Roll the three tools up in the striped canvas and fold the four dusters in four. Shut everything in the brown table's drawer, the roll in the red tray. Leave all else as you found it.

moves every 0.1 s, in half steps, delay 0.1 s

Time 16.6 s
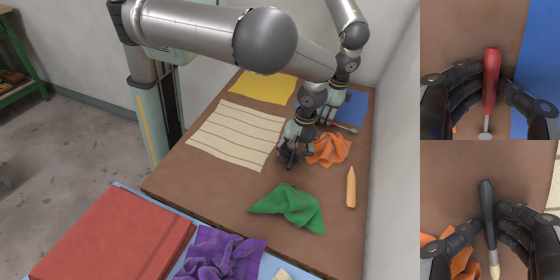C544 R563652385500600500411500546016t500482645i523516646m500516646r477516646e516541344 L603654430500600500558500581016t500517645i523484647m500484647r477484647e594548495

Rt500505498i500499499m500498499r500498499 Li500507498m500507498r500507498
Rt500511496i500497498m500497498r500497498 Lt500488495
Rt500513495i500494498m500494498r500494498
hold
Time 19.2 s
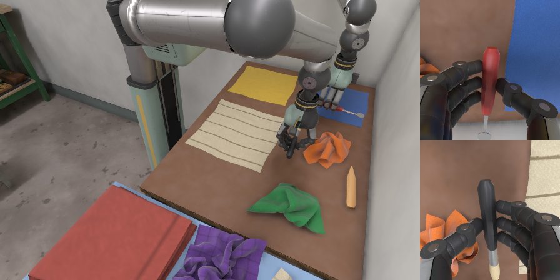C544 R561640386500600500411500546014t500484644i523515646m500515646r477515646e513533342 L602636431499600500559500581014t500515645i523484647m500484647r477484647e593536498

R471498522 L480500511499524498500
R462500528 L477500514499530498500
R462500528 L475500515500532500500
R464500528e502498501 L473500515500532500500
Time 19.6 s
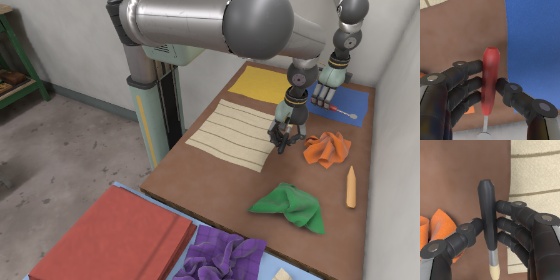C544 R554640391500600499411500546014t500484644i523515646m500515646r477515646e513534341 L598636433500600500573500569014t500515645i523484647m500484647r477484647e593535501

R464500528e502496501 L473500515500532500500
R466502527 L471500516500532500500
R465502526 L471502516500534500500
R467502523502502499500 L471500516500534500500
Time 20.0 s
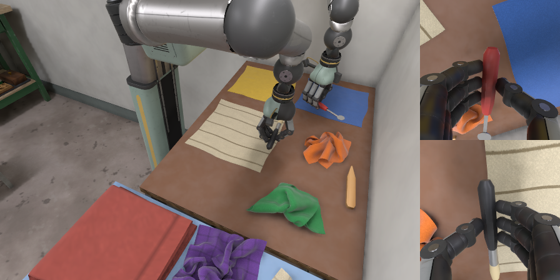C544 R547640397500600499411500546014t500484644i523515646m500515646r477515646e513534342 L592637436500600500588500548014t500515645i523484647m500484647r477484647e593534503

R471504522 L469500516500532500500
R472504520 L469500514500532500500t500489496i500508497m500508497r500508497
R472504520 L469502514500532500500
R474506519 L467502515500532500500e498492501
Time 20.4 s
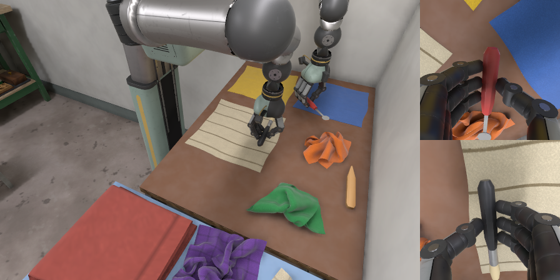C544 R541641401500600500411500547014t500484644i523515646m500515646r477515646e514535342 L586637440500600500597500525014t500515645i523484646m500484646r477484646e593533506

R476510519 L465502515502532499500
R477512516 L465502515502532499500
R477516516 L464502513501532502500
R479518516 L462502514501532502500
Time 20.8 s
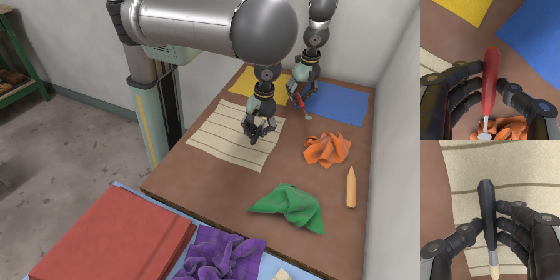C544 R536644405500600500411500546014t500484644i523515646m500515646r477515646e516537344 L578638443501600500600499500014t500516645i523484646m500484646r477484646e593532506

R481520513 L460504512500534500500
R483520513 L461504510500532500500
R484518510e508510508 L467502509500524500500
R489512507 L477500508500518500500
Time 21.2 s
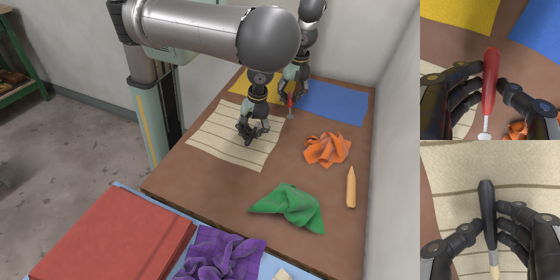C544 R532649408500600500411500547014t500484644i523515646m500515646r477515646e518541345 L570639445500600500597500476014t500516645i523484646m500484646r477484646e593532506

L487500505
R498500501
hold
R498500501
